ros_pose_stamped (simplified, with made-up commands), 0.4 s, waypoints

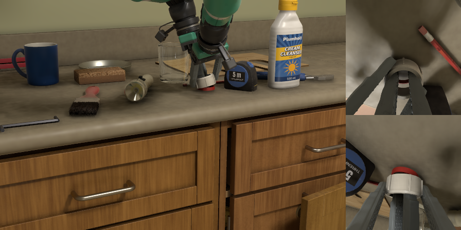R 454 141 1077, 49 44 -75, -82 54 -21, 54. L 455 139 1066, 9 -30 -95, 95 30 0, 15. Base. Camera -663 -575 1349, 78 57 -27, 59 -81 0
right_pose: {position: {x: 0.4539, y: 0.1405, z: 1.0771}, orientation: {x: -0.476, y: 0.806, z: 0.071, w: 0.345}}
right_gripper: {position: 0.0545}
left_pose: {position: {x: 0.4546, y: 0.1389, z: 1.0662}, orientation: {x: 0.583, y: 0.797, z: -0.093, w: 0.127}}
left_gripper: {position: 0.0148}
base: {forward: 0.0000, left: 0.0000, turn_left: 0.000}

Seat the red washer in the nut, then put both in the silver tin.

right_pose: {position: {x: 0.4544, y: 0.1388, z: 1.0782}, orientation: {x: -0.480, y: 0.806, z: 0.063, w: 0.342}}
right_gripper: {position: 0.0445}
left_pose: {position: {x: 0.4547, y: 0.1394, z: 1.0721}, orientation: {x: 0.629, y: 0.761, z: -0.090, w: 0.130}}
left_gripper: {position: 0.0180}
base: {forward: -0.0001, left: 0.0000, turn_left: 0.000}
